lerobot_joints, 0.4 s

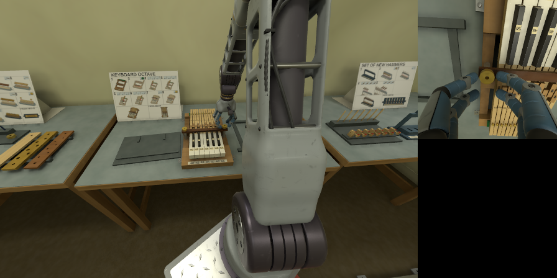R joints 32 27 112 1 38 -97, 737 -272 101, 6 -3 -100, 42 91 0, 31, tips 18 -24 147, 18 23 147, -18 23 146, -18 -23 147. Torso joints 385. Base. Head -35 43. Camera 289 142 542, 60 -42 -68, -58 -82 0
{"j1.pos": 31.5, "j2.pos": 26.7, "j3.pos": 111.5, "j4.pos": 0.6, "j5.pos": 38.3, "j6.pos": -97.4, "grip.pos": 25, "thumb_x.pos": 17.9, "thumb_y.pos": -23.7, "thumb_z.pos": 146.7, "index_x.pos": 18.4, "index_y.pos": 23.5, "index_z.pos": 146.9, "middle_x.pos": -18.4, "middle_y.pos": 23.1, "middle_z.pos": 146.5, "ring_x.pos": -18.4, "ring_y.pos": -23.5, "ring_z.pos": 146.6, "t1.pos": 384.8, "forward.pos": 0.0, "left.pos": 0.0, "turn_left.pos": 0.0, "pan.pos": -35.2, "tilt.pos": 42.5}

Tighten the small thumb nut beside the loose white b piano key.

{"j1.pos": 31.5, "j2.pos": 26.7, "j3.pos": 111.5, "j4.pos": 5.1, "j5.pos": 40.3, "j6.pos": -154.7, "grip.pos": 19, "thumb_x.pos": 18.9, "thumb_y.pos": -19.7, "thumb_z.pos": 146.7, "index_x.pos": 18.4, "index_y.pos": 18.5, "index_z.pos": 146.9, "middle_x.pos": -18.4, "middle_y.pos": 19.6, "middle_z.pos": 146.4, "ring_x.pos": -18.4, "ring_y.pos": -19.5, "ring_z.pos": 146.6, "t1.pos": 384.8, "forward.pos": 0.0, "left.pos": 0.0, "turn_left.pos": 0.0, "pan.pos": -35.2, "tilt.pos": 42.5}
